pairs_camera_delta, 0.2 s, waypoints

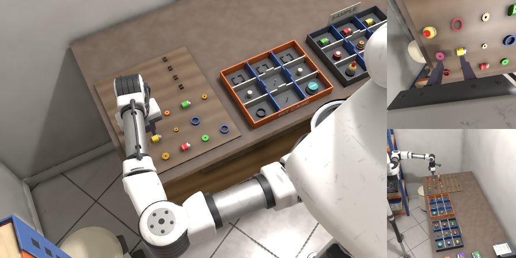R -138 15 1171, 6 49 87, 90 -41 17, 40. Base. Camera 1085, -5 -50 -87

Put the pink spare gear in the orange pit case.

position x=-29 y=+19 z=+14 rotation rx=-0.1 ry=-0.3 rz=+0.1 | base forward=+0 left=+0 turn_left=+0.0
